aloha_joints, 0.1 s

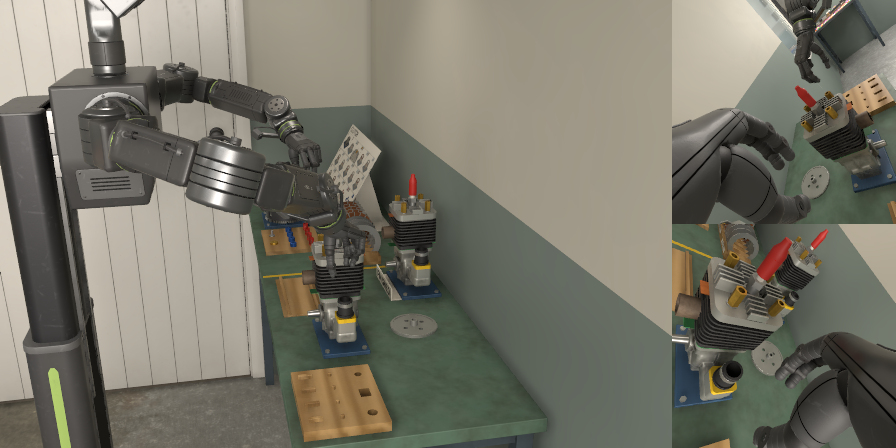R joints 90 59 -113 119 60 -35 27, 468 -154 237, 2 0 -100, 69 72 1, 45, tips 13 10 104, 20 67 105, 6 68 105, -8 34 55, -18 33 50. L joints 81 80 -95 113 130 -37 -62, 450 231 311, 12 -29 -95, -36 88 -31, 32, tips 13 -17 104, 20 -62 105, 5 -61 105, -9 -34 56, -18 -33 50. Torso joints 851. Base. Camera 248 -1393 776, 16 93 -34, 98 -17 -2
[1.413, 1.392, -1.663, 1.977, 2.276, -0.650, -1.077, 0.40, 0.013, -0.017, 0.104, 0.020, -0.062, 0.105, 0.005, -0.061, 0.105, -0.009, -0.034, 0.056, -0.018, -0.033, 0.050, 1.569, 1.030, -1.974, 2.075, 1.046, -0.607, 0.474, 0.55, 0.013, 0.010, 0.104, 0.020, 0.067, 0.105, 0.006, 0.068, 0.105, -0.008, 0.034, 0.055, -0.018, 0.033, 0.050, 0.851, 0.000, 0.000, 0.000]

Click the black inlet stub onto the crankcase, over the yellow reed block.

[1.414, 1.391, -1.663, 1.977, 2.275, -0.650, -1.075, 0.40, 0.012, -0.017, 0.104, 0.020, -0.062, 0.105, 0.005, -0.061, 0.105, -0.008, -0.034, 0.055, -0.018, -0.033, 0.050, 1.672, 1.179, -2.018, 2.076, 1.504, -0.493, -0.117, 0.55, 0.013, 0.010, 0.104, 0.020, 0.068, 0.105, 0.006, 0.068, 0.105, -0.008, 0.034, 0.055, -0.018, 0.033, 0.049, 0.851, 0.000, 0.000, 0.000]
